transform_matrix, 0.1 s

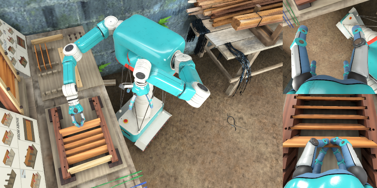R 629 -21 73, 37 60 -71, 35 -80 -49, 9, tips 0 -11 122, 10 0 123, 0 11 123, -11 0 123. L 415 236 343, 0 0 -100, 0 -100 0, 126, tips 0 73 123, 73 0 123, 0 -73 123, -73 0 123. Base. Camera 943 583 1253, -49 -32 -81, -61 79 6
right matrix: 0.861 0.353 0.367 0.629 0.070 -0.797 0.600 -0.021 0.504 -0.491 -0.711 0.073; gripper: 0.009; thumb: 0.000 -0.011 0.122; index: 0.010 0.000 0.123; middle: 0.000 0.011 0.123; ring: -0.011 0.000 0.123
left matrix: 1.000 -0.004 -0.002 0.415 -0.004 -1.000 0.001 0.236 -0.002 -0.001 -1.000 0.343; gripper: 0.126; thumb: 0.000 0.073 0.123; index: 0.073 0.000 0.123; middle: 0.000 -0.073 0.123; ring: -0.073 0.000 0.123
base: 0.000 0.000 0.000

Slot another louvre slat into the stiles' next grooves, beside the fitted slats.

right matrix: 0.861 0.352 0.367 0.631 0.070 -0.797 0.599 -0.017 0.504 -0.490 -0.711 0.068; gripper: 0.000; thumb: 0.000 -0.003 0.118; index: -0.004 -0.001 0.116; middle: 0.000 0.001 0.117; ring: 0.003 -0.001 0.115
left matrix: 1.000 -0.004 -0.001 0.415 -0.004 -1.000 0.001 0.236 -0.001 -0.001 -1.000 0.343
base: 0.000 0.000 0.001
